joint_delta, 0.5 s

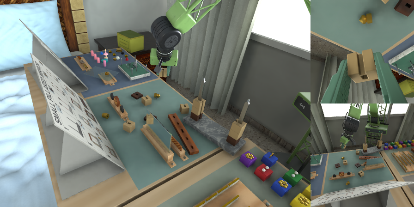R joints 3 40 98 -35 49 118, 865 -149 143, -5 -43 -90, 99 -11 0, 34. Torso joints 573. Base. Camera 957 686 585, -6 -80 -59, -100 4 4

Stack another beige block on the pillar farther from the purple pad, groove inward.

R452415611443418410466 B500500500
